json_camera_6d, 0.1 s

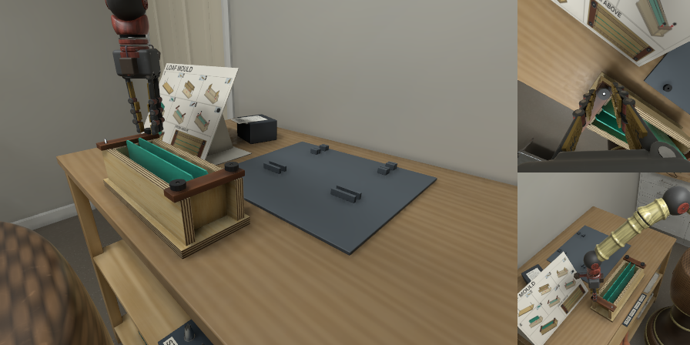R -286 -124 755, 1 91 41, 99 6 -16, 34. Base. Camera 325, -1 -92 -40
{"arm": {"position": [-0.286, -0.124, 0.755], "rotation": [0.171, -0.405, 0.898, 0.985, 0.058, -0.161], "gripper": 0.034}, "base": [0.000, 0.000, 0.000]}

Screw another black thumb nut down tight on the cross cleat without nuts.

{"arm": {"position": [-0.286, -0.123, 0.755], "rotation": [0.172, -0.401, 0.900, 0.985, 0.056, -0.163], "gripper": 0.000}, "base": [0.000, 0.000, 0.000]}
